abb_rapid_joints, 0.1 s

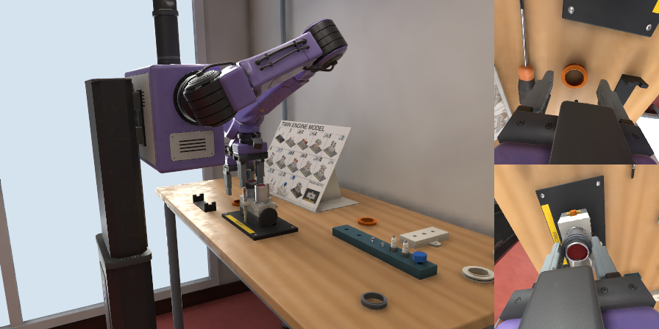R joints 115 10 63 126 -61 -69 37, 282 13 123, 0 0 -100, 100 -2 0, 47. L joints 94 60 60 138 -85 -84 13, 318 181 59, 0 0 -100, -100 2 0, 72. Torso joints 794. Base. Camera -248 -1070 416, 42 89 -19, 90 -44 -4
T_ROB_R: MoveAbsJ [115.1,10.3,63.5,125.8,-61.4,-69.2,36.9], vmax, fine, tool0;
T_ROB_R: g_MoveTo 46.8;
T_ROB_L: MoveAbsJ [94.3,60.1,59.6,137.7,-84.9,-83.9,13.4], vmax, fine, tool0;
T_ROB_L: g_MoveTo 72.1;
Set_torso [793.6];
Set_base [0.0,0.0,0.0];

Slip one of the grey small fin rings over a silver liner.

T_ROB_R: MoveAbsJ [114.4,9.8,62.6,125.5,-62.8,-68.4,37.1], vmax, fine, tool0;
T_ROB_R: g_MoveTo 36.8;
Set_base [-0.1,0.0,0.0];
